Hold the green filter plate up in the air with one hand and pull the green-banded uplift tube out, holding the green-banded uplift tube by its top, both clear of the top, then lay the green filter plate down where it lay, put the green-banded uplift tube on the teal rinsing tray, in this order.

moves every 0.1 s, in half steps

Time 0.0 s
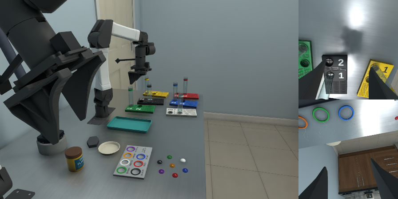C522 R469544323547588490522500597075 L478587536499600499523501597075

hold
L505490493504492497500
L514476484509482495500
L528456470517466489500
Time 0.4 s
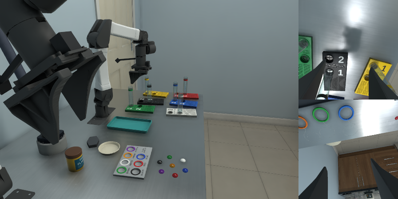C522 R469544323547588490522500597075 L479585533501600502515498599075

L539440454522450483500
L549438436523438478500
L555446423522430474500
L564468413522428472500
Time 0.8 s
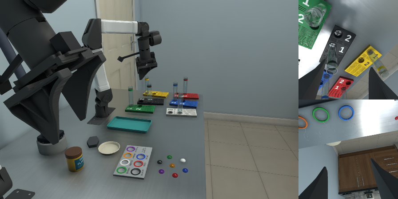C522 R469544323547588490522500597075 L489575520511597520471484594075

L571490406524426472500
L569512411522426470500
L558530418520424471500
L536546442519424477500
